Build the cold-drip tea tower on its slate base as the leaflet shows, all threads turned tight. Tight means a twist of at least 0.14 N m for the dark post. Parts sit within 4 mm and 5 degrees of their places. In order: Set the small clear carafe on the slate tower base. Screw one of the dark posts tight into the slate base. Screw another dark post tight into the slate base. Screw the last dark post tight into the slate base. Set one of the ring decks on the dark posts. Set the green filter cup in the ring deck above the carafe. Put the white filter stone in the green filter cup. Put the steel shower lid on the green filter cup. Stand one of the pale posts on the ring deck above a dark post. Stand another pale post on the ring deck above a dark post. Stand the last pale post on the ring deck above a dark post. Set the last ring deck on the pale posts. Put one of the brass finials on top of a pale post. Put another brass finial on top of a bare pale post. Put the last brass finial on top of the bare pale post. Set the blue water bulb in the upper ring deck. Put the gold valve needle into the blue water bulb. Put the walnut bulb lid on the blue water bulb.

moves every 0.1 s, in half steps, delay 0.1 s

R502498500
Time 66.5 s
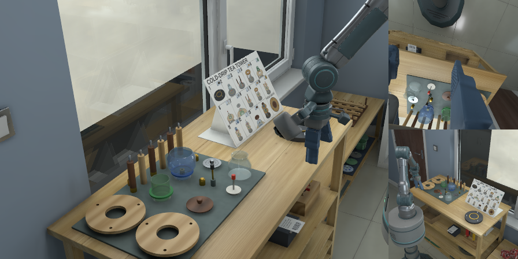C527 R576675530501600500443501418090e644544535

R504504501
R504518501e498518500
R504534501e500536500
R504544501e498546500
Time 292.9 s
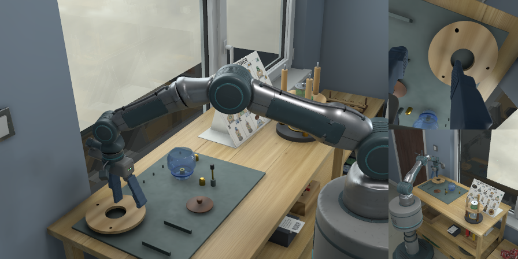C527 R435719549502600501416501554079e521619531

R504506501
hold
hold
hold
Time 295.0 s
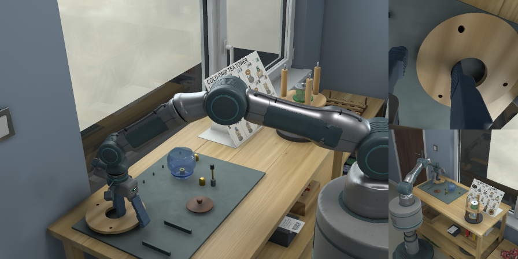C527 R436735549500600500416500554079e519625531

R502496500500500500460
R502496500500500500460
R504498501500500500460
R504498501500500500460
R504498501500500500490
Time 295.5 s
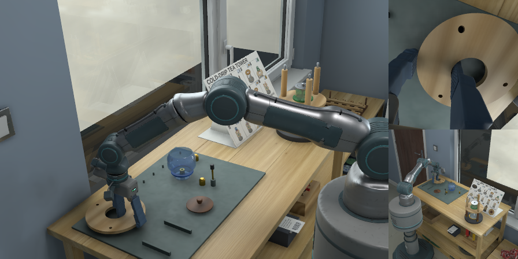C527 R436735549500600500416500554064e519626531

R504498501500500500490
R504498501500500500490
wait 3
R502498500
hold
hold
R504472501
R508446503
R522416516
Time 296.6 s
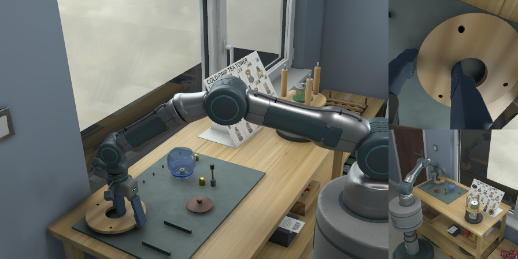C527 R436734549501600500416500554064e519625531

R543404532
R568414554
R588438570500498500500
R596456577
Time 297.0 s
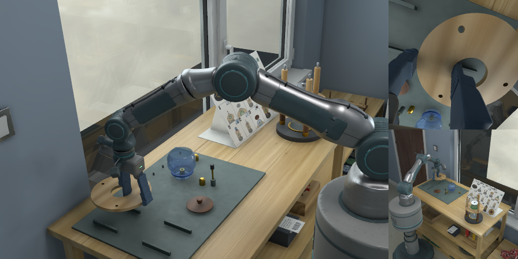C527 R446715557500600500416500554064e530603536

R598460578500498498500
R598460578500498498500
R598460578
R598460578500498498500
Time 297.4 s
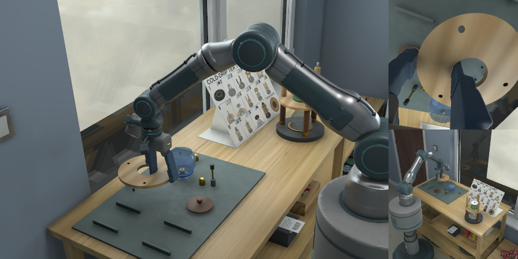C527 R467707573500600500415500552064e543589543

R598460580
R598460580500498500500
R600462580502498500500
R600462578502498498500
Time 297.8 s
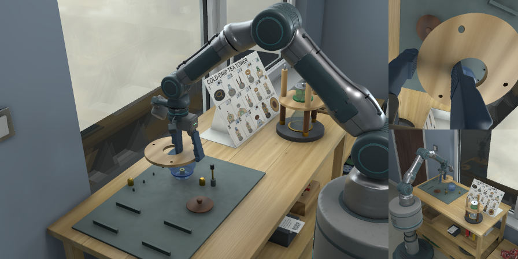C527 R485700588500600499414500551064e553581548

R598460578
R596460577500498498500
R598460580
R598462578500498498500
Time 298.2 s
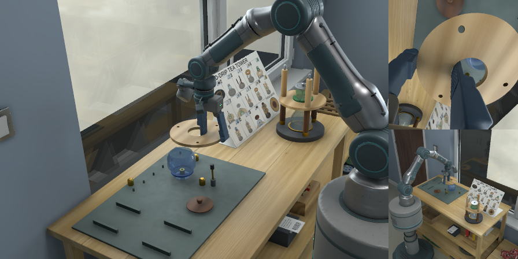C527 R508692607500600500413500550064e569574554

R596460577502498500500
R596460577502498498500
R598460578502498498500
R596460577
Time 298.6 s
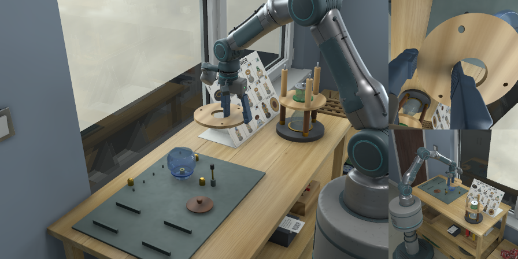C527 R526685621500600500413500549064e578571557

R597460575
R597460575500498498500
R597460575
R597460575502498498500
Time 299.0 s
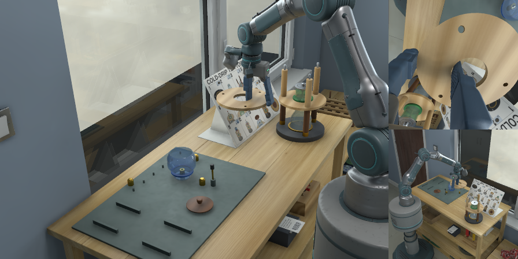C527 R550676640500600499412500547064e590571564

R597460575
R595460575502498500500
R595460575
R597460573502498498500
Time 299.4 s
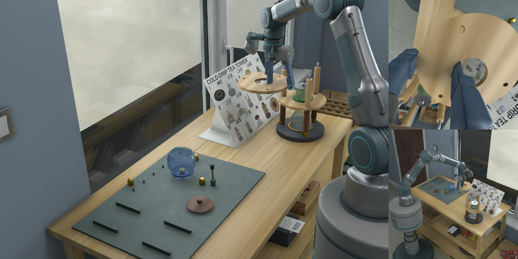C527 R568669655500600500411500546064e596572569

R597462573
R595460573500498498500
R595460573500498500500
R593462573502498500500
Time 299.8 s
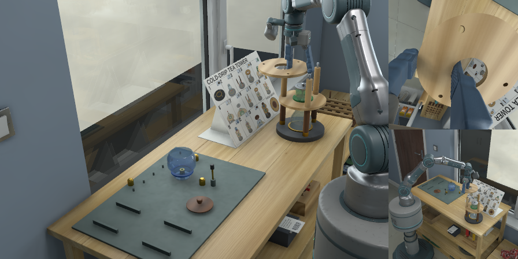C527 R588662671500600500411500545064e604579579

R590466568
R572488553
R552514537
R525534518
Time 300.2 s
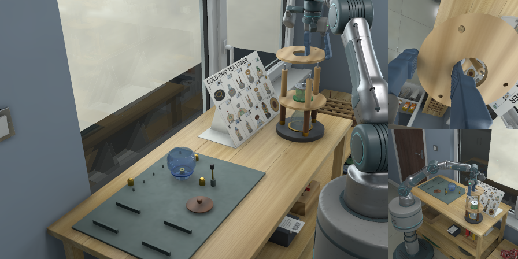C527 R607656686500600500410500544064e611590591

R509540506
R500526498
hold
hold
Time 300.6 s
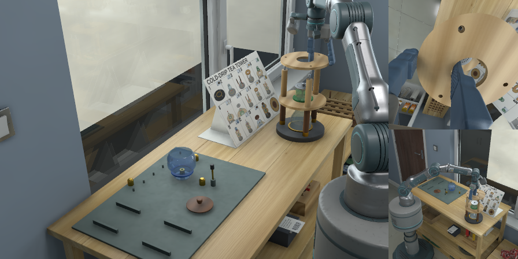C527 R610664689500600500410500544064e613594593

hold
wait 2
R499496494
R497496491
hold
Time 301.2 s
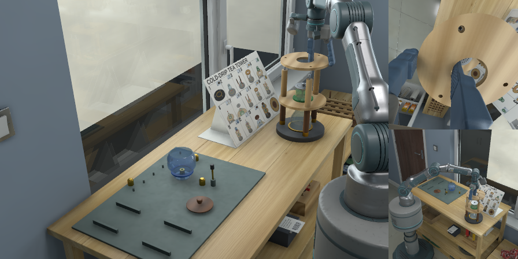C527 R610664689500600500410500544064e613593593

hold
hold
R501508496500498500500
R501520494
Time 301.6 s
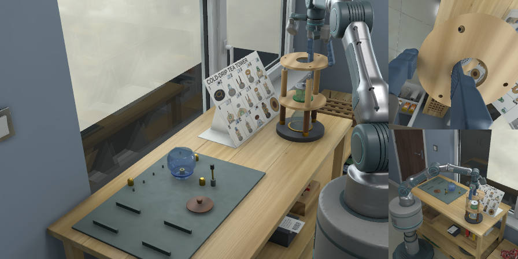C527 R610665689500600500410500544064e612593593

R501522496
R501516496
R501516496
R501518496
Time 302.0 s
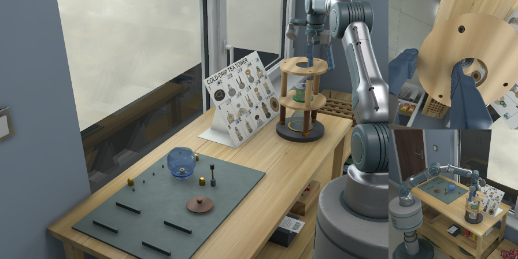C527 R610670688500600500410500543064e612593593

R501520496
R501518496
R500510498
hold
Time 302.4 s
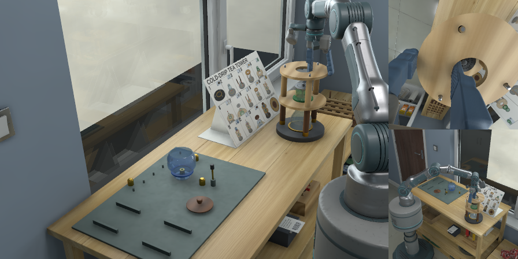C527 R610674688500600500410500543064e612594594

hold
R501498496500500500512
hold
hold
hold
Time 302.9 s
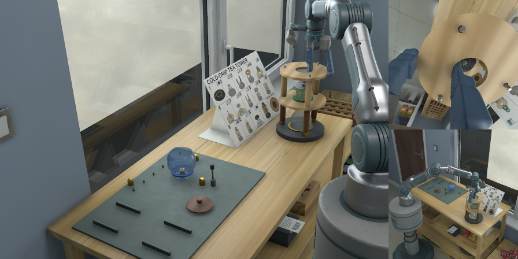C527 R610674688500600500410500543071e613594594

hold
R498496498
R496496499
R496496499
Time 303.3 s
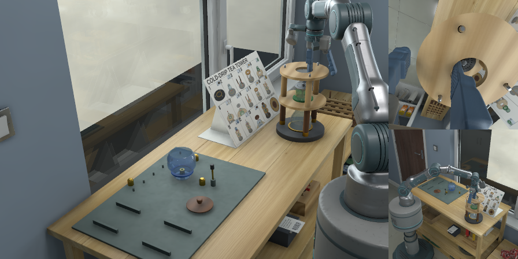C527 R610674689500600500410500543076e612594594

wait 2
R501496496
R501492496
R501472496
R499448496
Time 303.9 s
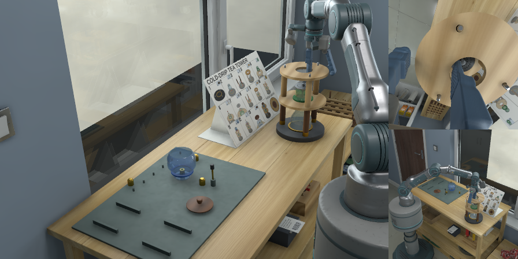C527 R609674689500600500410500543076e612595594

R490420488
R475408482502498500460
R448424469502492498500
R422456456502484498500
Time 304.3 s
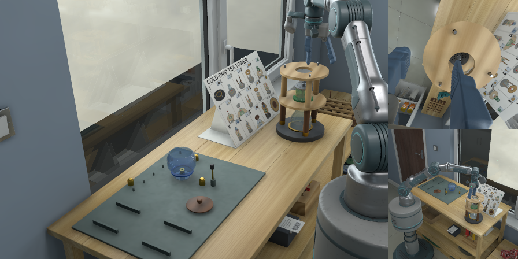C527 R605657687500600501409499542073e609589590

R404496447502478498500
R398520442502474498500
R398534442504474499500
R398534444504474501500
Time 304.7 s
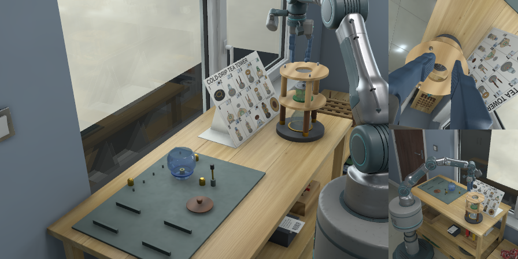C527 R588657677501600503404500529036e603582582

R396536444504472501500
R396536444504472501500
R396536442504472501500
R396534442504474501500
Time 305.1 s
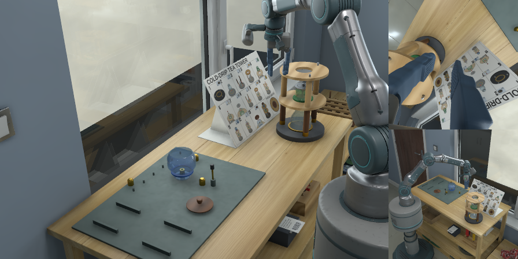C527 R565665666501600506400501509036e594577574

R396534442504474501500
R394536443504472503500
R396536444504472503500
R396536444504474503500
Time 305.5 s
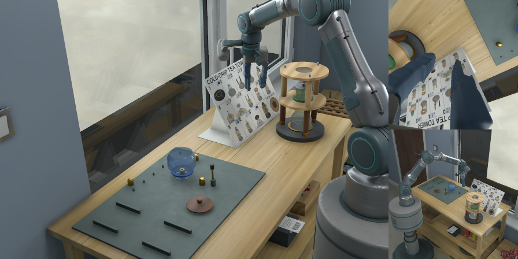C527 R540674653499600509401500486036e582576568

R396536442504474503500
R396536442504472503500
R396534444506472503500
R394536441504472503500
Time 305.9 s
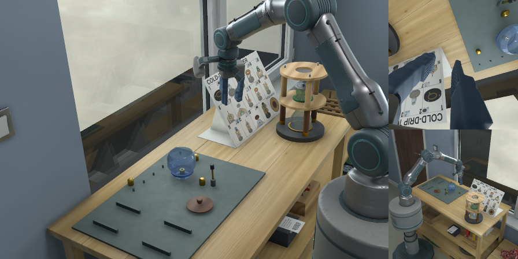C527 R517683641496599512406501466036e572578564

R394536441504474503500
R394536443503474505500
R396534442503472505500
R396536442503472505500
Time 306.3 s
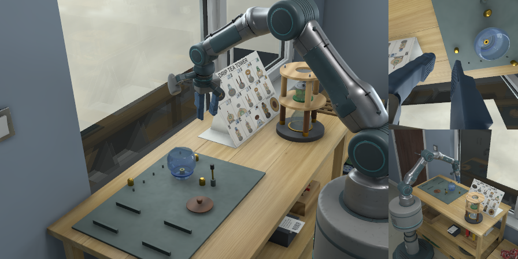C527 R495691629492599513415501448036e560584561

R396536442503474505500
R394536443503474505500
R396534444503472505500
R396536444503472505500
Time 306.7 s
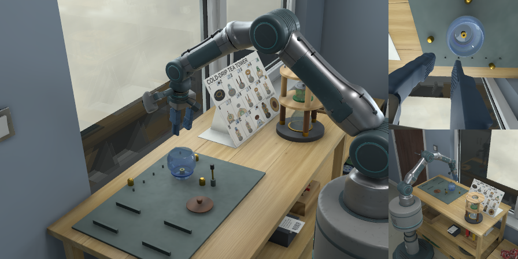C527 R475698619488598514425501434036e551591559

R396536444503472505500
R396536442503472505500
R396534442501474506500
R400536446501474506500
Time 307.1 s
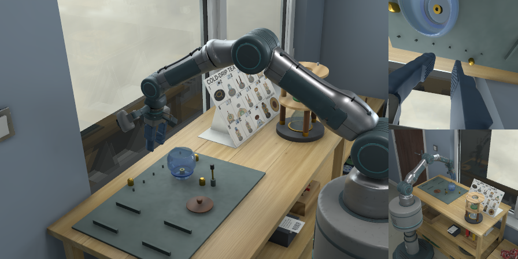C527 R449708605483598513442501418036e535607554

R420548458501478504500
R443560468501486504500
R470558483501492504500
R492546497
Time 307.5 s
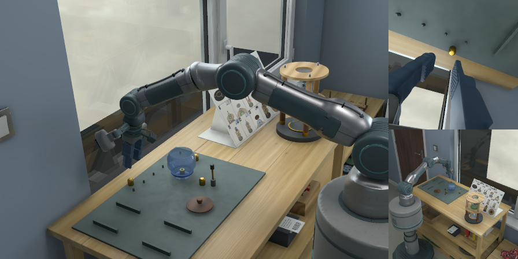C527 R433720596479597511454500411036e527622552

R502524502500500502500
hold
hold
hold
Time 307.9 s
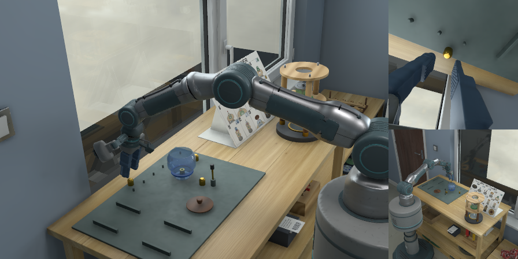C527 R432725596479597511455500411036e526624552

hold
hold
R506496501
R508496503
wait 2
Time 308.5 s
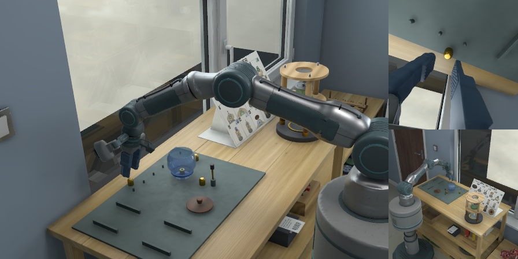C527 R433725597478597511455500411036e527623553

hold
R500520500
R500540502
R501548504
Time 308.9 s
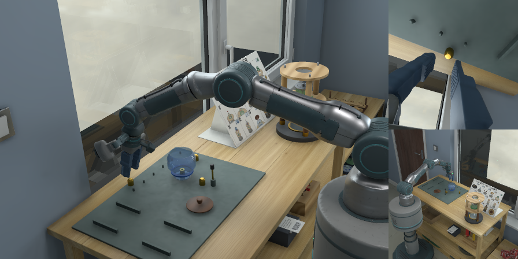C527 R433726597478597511455500411036e526625553

R505538505
R506522503
R504506503
hold
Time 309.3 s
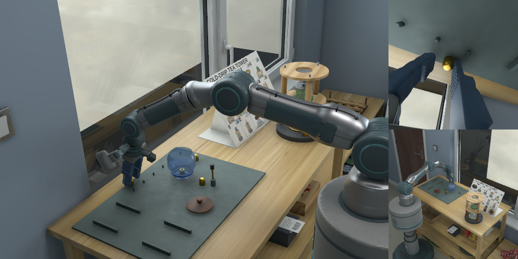C527 R433735598478597511455500411036e525631554

hold
R504498499500500500481
hold
hold
hold
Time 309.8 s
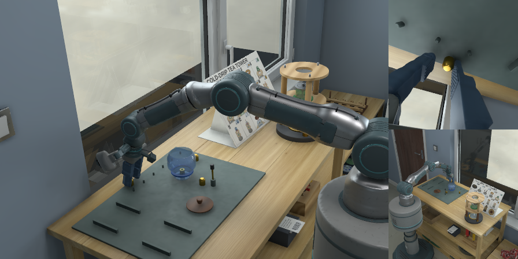C527 R433735598479597511455500411026e525631554

hold
R502496500500500500492
hold
hold
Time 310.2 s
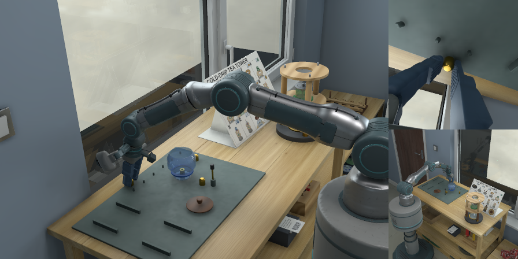C527 R433735598479597511455500411021e525631554

hold
R504496499
hold
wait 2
R502476500
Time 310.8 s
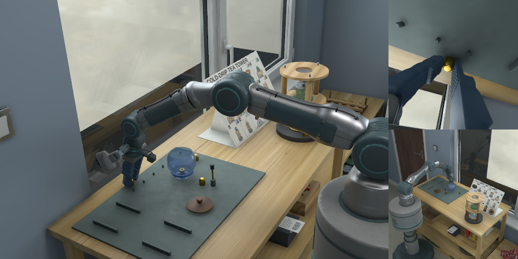C527 R433735598479597511455500411021e525631554

R506452501
R519424507
R538414515
R562416527
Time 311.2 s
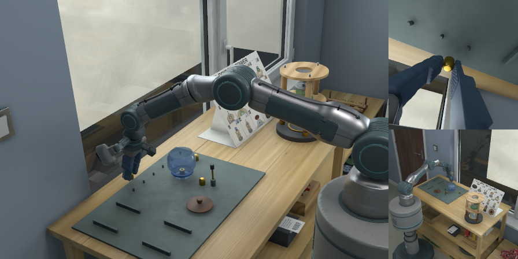C527 R434727599478597511455500411021e527624554

R583426536
R592432542
R594434542
R594436542
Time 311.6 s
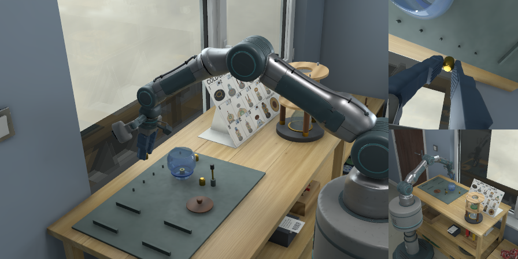C527 R449710606478597511455500411021e538604556

R592436542
R592434542
R593434540
R593434540
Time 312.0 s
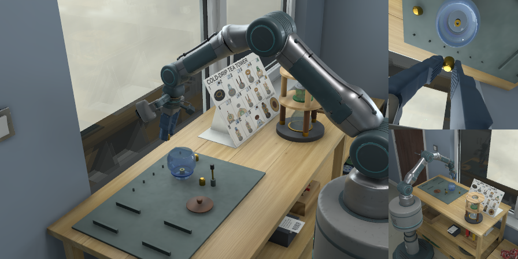C527 R469697615478597511455500411021e552589558

R590434542
R589436539
R581442536
R562456527
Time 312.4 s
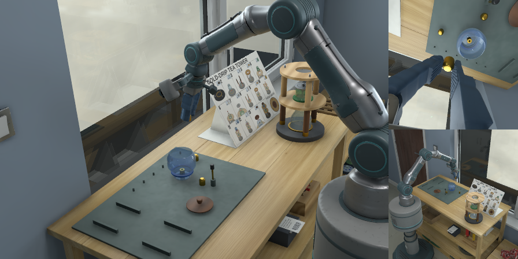C527 R488684624478597511455500411021e565578558

R542470517
R521484508
hold
hold
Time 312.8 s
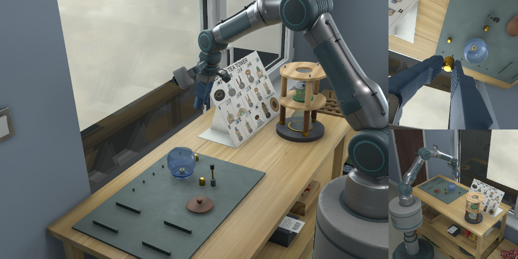C527 R498677628478597511455499411021e572574558

hold
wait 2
R501496496
R499496494
hold
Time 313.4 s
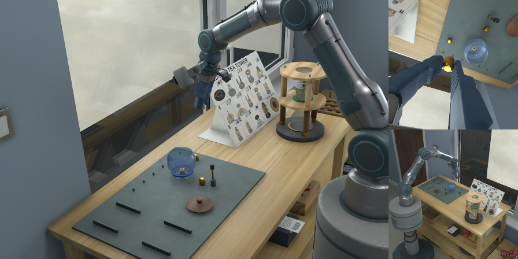C527 R498677628478597511455500411021e572574558

hold
hold
B500496500
B500485500
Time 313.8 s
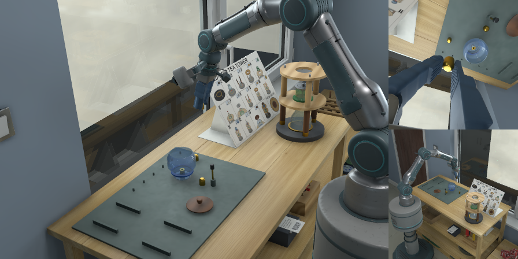C527 R498677628478597511455500411021e571574557

B500469500
B500455500
B500447500
B500446500
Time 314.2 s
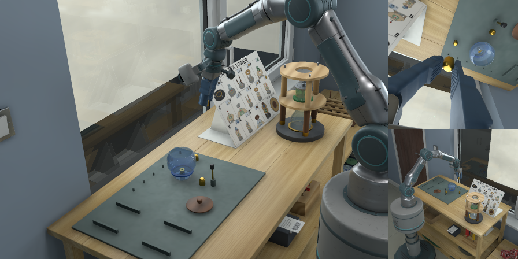C527 R506677640479597511455500411021e582574572

B500450500
B500460500
B501474500
hold
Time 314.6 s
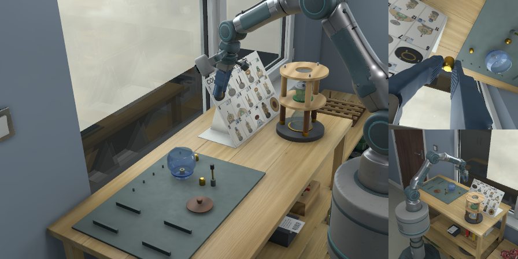C527 R517677655478597510455499411021e590574584

hold
hold
hold
hold
